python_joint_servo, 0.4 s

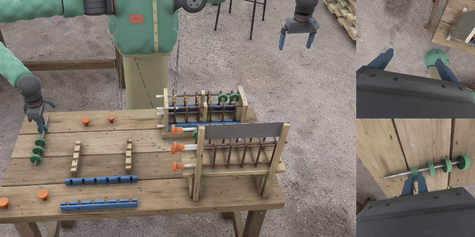R joints 110 74 -120 115 -90 78 -47, 652 -472 69, 0 0 -100, 100 -5 0, 11. L joints 12 105 0 114 108 -95 23, 555 604 330, 0 0 -100, 0 -100 0, 110. Torso joints 613. Base. Camera 1837 -66 1154, -73 10 -68, 13 99 2
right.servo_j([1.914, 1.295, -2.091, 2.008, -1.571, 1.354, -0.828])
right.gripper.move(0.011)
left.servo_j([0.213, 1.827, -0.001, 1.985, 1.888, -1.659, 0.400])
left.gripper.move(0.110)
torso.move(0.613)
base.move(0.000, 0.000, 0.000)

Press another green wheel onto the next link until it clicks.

right.servo_j([1.973, 1.204, -2.072, 2.068, -1.508, 1.391, -0.695])
right.gripper.move(0.000)
left.servo_j([0.209, 1.830, 0.004, 1.983, 1.891, -1.660, 0.399])
torso.move(0.611)
